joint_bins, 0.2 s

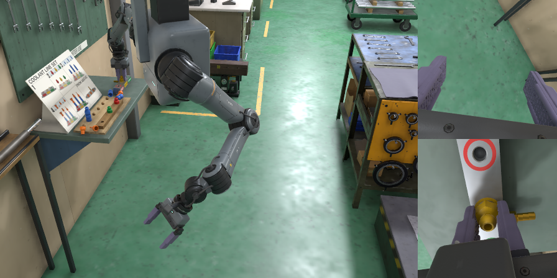R joints 39 94 -109 48 -26 42 7, 75 -862 853, 0 0 -100, 89 -45 1, 25. L joints -49 -11 47 127 -57 -22 -137, 196 378 818, 66 -7 -74, 26 -91 32, 94. Torso joints 456. Base. Camera 367 1333 1791, -30 -79 -53, -93 36 -1

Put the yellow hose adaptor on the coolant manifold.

136 129 123 129 124 125 212 60 128 128 128 128 128 128 128 255 128 128 128 128
